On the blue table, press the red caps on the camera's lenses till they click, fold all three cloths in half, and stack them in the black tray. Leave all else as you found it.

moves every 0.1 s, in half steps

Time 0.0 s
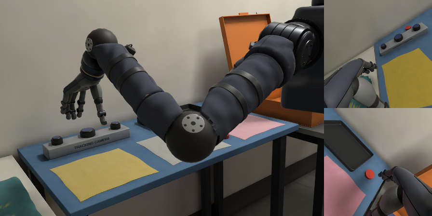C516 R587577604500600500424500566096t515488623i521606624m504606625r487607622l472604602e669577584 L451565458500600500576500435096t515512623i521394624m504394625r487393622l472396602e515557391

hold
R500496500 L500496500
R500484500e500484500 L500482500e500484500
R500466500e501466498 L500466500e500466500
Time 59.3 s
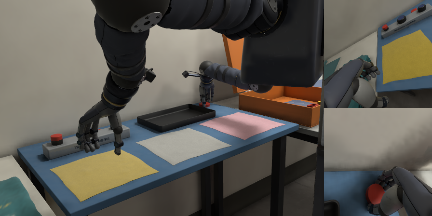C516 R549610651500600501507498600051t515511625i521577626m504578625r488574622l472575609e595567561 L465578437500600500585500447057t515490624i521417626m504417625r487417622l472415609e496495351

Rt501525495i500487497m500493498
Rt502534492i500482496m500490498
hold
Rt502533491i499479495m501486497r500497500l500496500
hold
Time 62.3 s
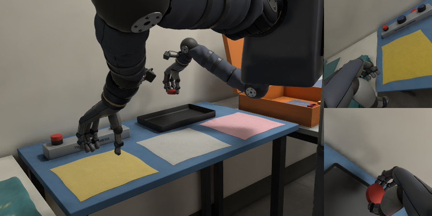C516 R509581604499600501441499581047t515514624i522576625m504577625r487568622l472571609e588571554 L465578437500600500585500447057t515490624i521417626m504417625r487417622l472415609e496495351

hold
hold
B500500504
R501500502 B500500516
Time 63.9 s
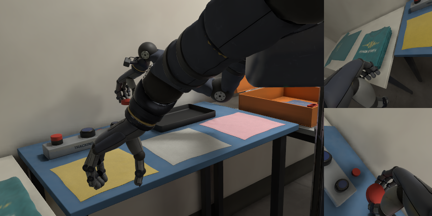C516 R463581568498600501417498555047t515514624i522576625m504577625r487568622l472571609e555571547 L479578395500600501598500480057t515490624i521417626m504417625r487417622l472415609e538495325

hold
R500498498
hold
hold
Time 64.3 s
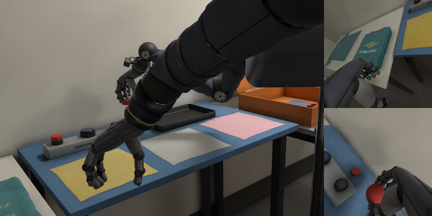C516 R463581568498600501417498555047t515514624i522576625m504577625r487568622l472571609e555571547 L479578395500600500598500480057t515490624i521417626m504417625r487417622l472415609e538496325

R498500498
R488500490500496500500
R475498477500492500500
R460498464500488500500
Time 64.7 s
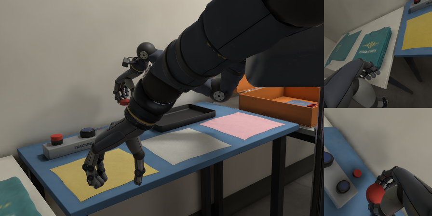C516 R460581565498600501415498553047t515514624i522576625m504577625r487568622l472571609e553570546 L479578395500600500598500480057t515490624i521417626m504417625r487417622l472415609e538496325

R447500452500484500500
R435500446500480500500
R430498441500480500500
R429498437500480502500
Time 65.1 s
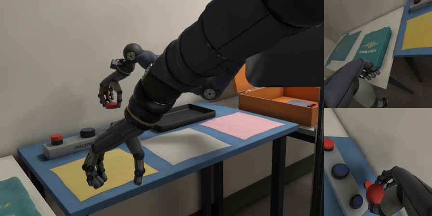C516 R447581554499600501409499541047t515514624i522576625m504577625r487568622l472571609e542567542 L479578395500600500598500480057t515490624i521417626m504417625r487417622l472415609e538496325

R431498437500478502500e453468498
R439498445500480500500e458466505
R448498458500486500500e464470502
R462500467498490502500e475476505
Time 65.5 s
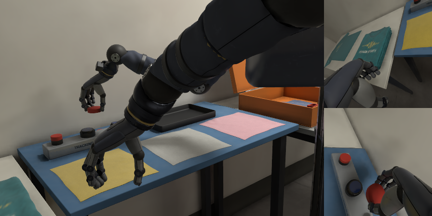C516 R433581541499600501404499527047t515514624i522576625m504577625r487568622l472571609e532560541 L479578395500600500598500480057t515490624i521417626m504417625r487417622l472415609e538496325

R475500479498492502500e485484505
R488498490
hold
hold
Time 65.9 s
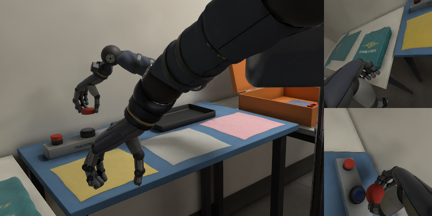C516 R430580538498600500403498524047t515514624i522576625m504577625r487568622l472571609e530558542 L479578395500600500598500480057t515490624i521417626m504417625r487417622l472415609e538496325

Rt502534491i498479495m501486496
R500502500
R498510490
R495518478e500500498
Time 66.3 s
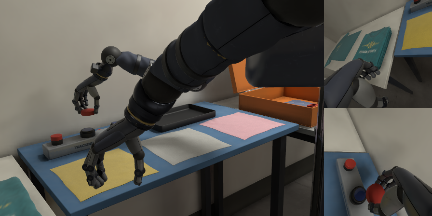C516 R429582537498600500403498524047t515514624i521576625m504577625r487568621l472571609e530558541 L479578395500600500598500480057t515490624i521417626m504417625r487417622l472415609e538495325

R494526473e499496504
R495532475e500500498
R496534482
R498530490
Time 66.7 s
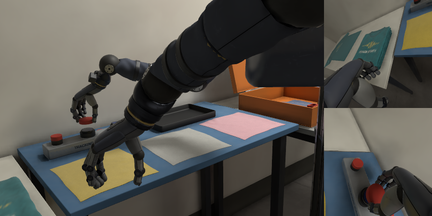C516 R428589532498600500403498524047t515514624i521576625m504577625r487568621l472571609e530558540 L479578395500600500598500480057t515490624i521417626m504417625r487417622l472415609e538496325

R499526496
R500522500e504500507
R500514502
R500504502
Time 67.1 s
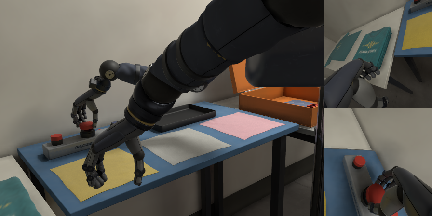C516 R428593532498600500403498524047t515514624i521576625m504577625r487568621l472571609e531558541 L479578395500600500598500480057t515490624i521417626m504417625r487417622l472415609e538496325

hold
hold
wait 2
R500504500
R502508498
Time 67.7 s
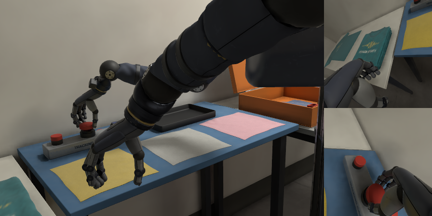C516 R428593532498600500403498524047t515514624i521576625m504577625r487568621l472571609e531559541 L479578395500600500598500480057t515490624i521417626m504417625r487417622l472415609e538496325

R502510498
R500510500
R500510500
R500512500
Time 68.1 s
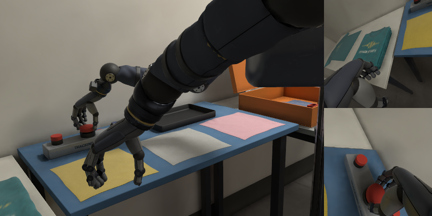C516 R428595532498600500403498524047t515514624i521576625m504577625r487568621l472571609e531559540 L479578395500600500598500480057t515490624i521417626m504417625r487417622l472415609e538496325

R500514500
R500514500
R502516500
R502520500
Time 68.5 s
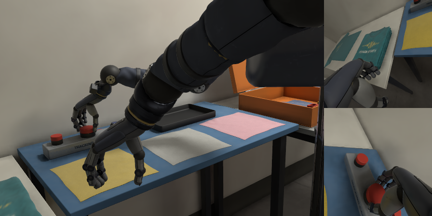C516 R428597532497600501403497524046t515514624i521575625m504576625r487568621l472571609e532559540 L479578395500600500598500480057t515490624i521417626m504417625r487417622l472415609e538496325

hold
hold
hold
R502508500t500526495i499485497m500490498r501498500
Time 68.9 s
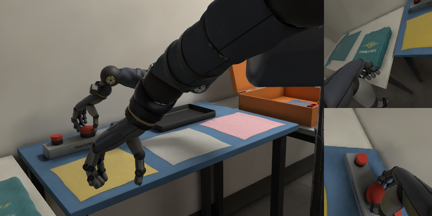C516 R428597532497600501403497524046t515515624i521575625m504576625r487568621l472571609e532559540 L479578395500600500598500480057t515490624i521417626m504417625r487417622l472415609e538496325

R502502500t500509499i500495499m500497499r500499500
R502502500t500499500i500501500m500501500r500501500l500501500
Rt500498500i500502500m501502500r500502500l500503500
Rt500497500i500503500m500503500r500504500l500504500
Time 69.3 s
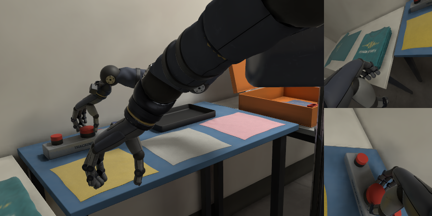C516 R428597532498600501403498524051t515512624i521578625m504579625r487570621l472572609e532560540 L479578395500600500598500480057t515490624i521417626m504417625r487417622l472415609e538496325

Rt500497500i500503500m500504500r500504500l500505500
Rt500490500i500512500m500512500r500520500l500517499
R500498500i500513500m500512500r500520500l501516499
Ri500509500m500507500
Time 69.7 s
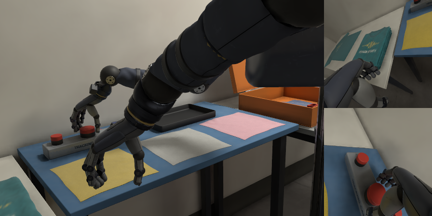C516 R428597531498600500403498524072t515503624i521590625m504591625r487589622l472589609e532560540 L479578395500600500598500480057t515490624i521417626m504417625r487417622l472415609e538496325

Rt500498500i500502500
R500488500l500501500
R500470500t500502500i500499500m500499500r500499500
R502454508500498500500t500505500i500495500m500495500r500495500l500494501
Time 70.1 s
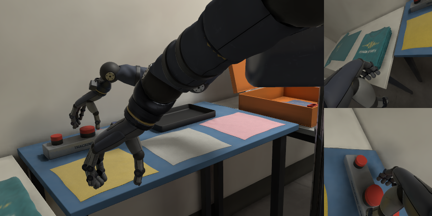C516 R428593532498600500403498524072t515503624i521590625m504590625r487591621l473591609e531559540 L479578395500600500598500480057t515490624i521417626m504417625r487417622l472415609e538496325

R504446520500494500500t500505500i500495500l500494501
R508454539500488500500t500505500i500495500m500495500r500495500
R512470565500480500500t500505500i500496500m500496500r500496500
R516484585500474500500t500504500m500499500
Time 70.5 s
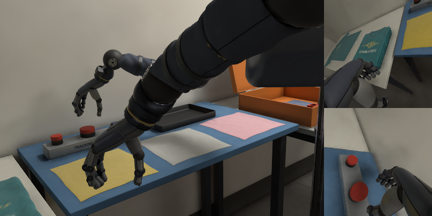C516 R430584543498600500401498512060t515509624i521584625m504584625r487584621l473585609e532556548 L479578395500600501598500480057t515490624i521417626m504417625r487417622l472415609e538496325

R518492596500472500500t500516499i500491500m500496500
R517506590500472500500t500505500i500497500m500498500
R515520579500476500500t500498500i500501500m500499500
R512534557500484500500
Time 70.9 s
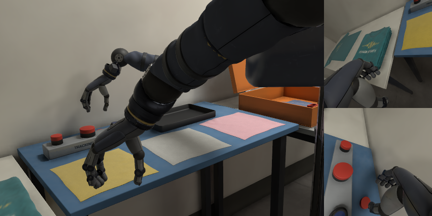C516 R434587561498600500400498493052t515514624i521581625m504582625r487584621l473585609e536552558 L479578395500600500598500480057t515490624i521417626m504417625r487417622l472415609e538496325

R507546533500490500500
R503548516500494500500
R501540506
R500524502
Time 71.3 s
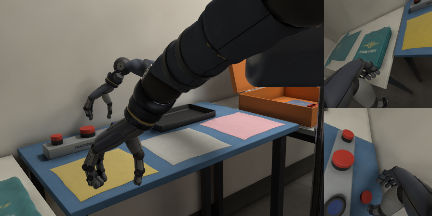C516 R434596564498600500401498489056t515511624i521582625m504583625r487584621l473585609e537553559 L479578395500600500598500480057t515490624i521417626m504417625r487417622l472415609e538496325

hold
hold
R500502498
R500514500
R500528500
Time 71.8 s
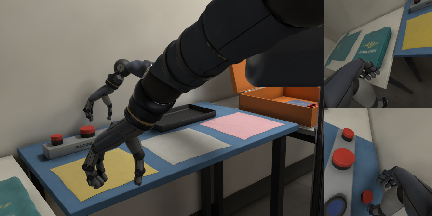C516 R434598564498600500401498489056t515511624i521582625m504583625r487584621l473585609e537553558 L479578395500600500598500480057t515490624i521417626m504417625r487417622l472415609e538496325

R500536500
R500536500
R502534500
R502532500
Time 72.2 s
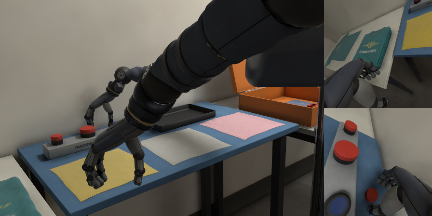C516 R434605564498600500401498489056t515511624i521582625m504583625r487584621l473585609e537555556 L479578395500600500598500480057t515490624i521417626m504417625r487417622l472415609e538496325

R500528500
R500522500
R500512500
hold
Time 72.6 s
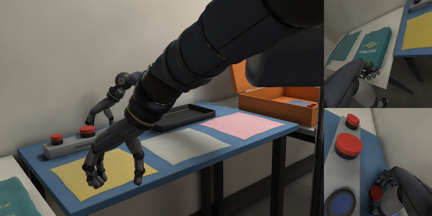C516 R434610564498600500401498489056t515511624i521582625m504583625r487584621l473585609e537555555 L479578395500600500598500480057t515490624i521417626m504417625r487417622l472415609e538496325

hold
Rt500504500i500496500m500496500r500496500l500497500
Rt500512500i500488500m500488500r500488500l500489500
Ri500488500m500488500r500488500l500489500
Rt500511500i500488500m500488500r500488500l500490500
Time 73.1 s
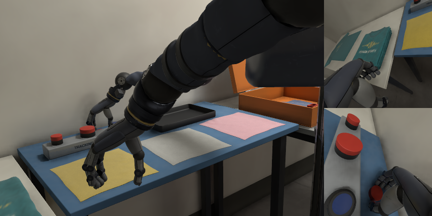C516 R434610564498600500401498489037t515520624i521573625m504573625r487574622l473576610e537555555 L479578395500600500598500480057t515490624i521417626m504417625r487417622l472415609e538496325

Rt500509500i500495500m500495500r500495500l500491500
Rt500505499i500497499m500499499r500495500l500494500
R500502500t502520494i499490497m501496498
Rt503533487i499482494m501491496
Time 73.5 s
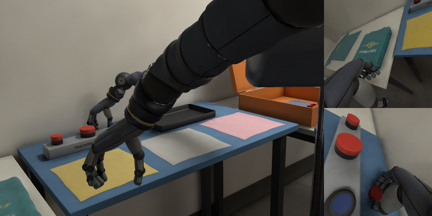C516 R434610564498600500401498489032t515523624i521570625m504571625r487567622l472568610e537555555 L479578395500600500598500480057t515490624i521417626m504417625r487417622l472415609e538496325

Rt504536485i499480493m501489496
R500500500t503536486i499477493m500486496r500498500l500498500
Rr500497500
Rr500498500
hold
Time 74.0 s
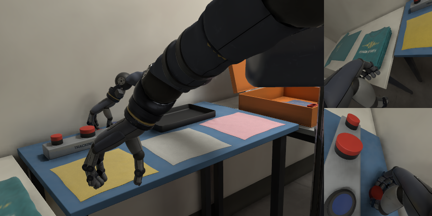C516 R434610564498600500401498489030t515525624i521570625m503571626r487564622l472566610e537555555 L479578395500600500598500480057t515490624i521417626m504417625r487417622l472415609e538496325

R500498502
R500484502
R500464500
R500444500
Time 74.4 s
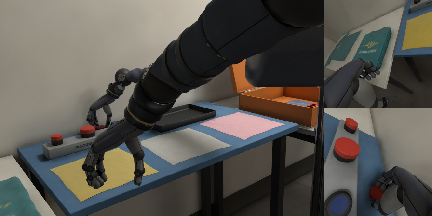C516 R434605565498600500401498489030t515525624i521570625m503571626r487564622l472566610e537555556 L479578395500600500598500480057t515490624i521417626m504417625r487417622l472415609e538496325

R502428498
R505420497500502500500
R509420496500506498500
R521434492500512498500
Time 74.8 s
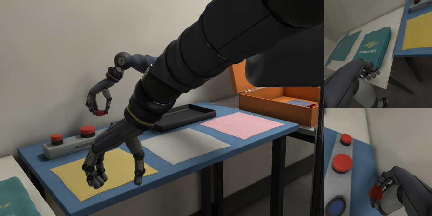C516 R436588564498600500400498493030t515525624i521570625m503571626r487564622l472566610e538553560 L479578395500600500598500480057t515490624i521417626m504417625r487417622l472415609e538496325

R534450485500518500500
R548470477498524500500
R556482474498528500500
R552490475500528498500
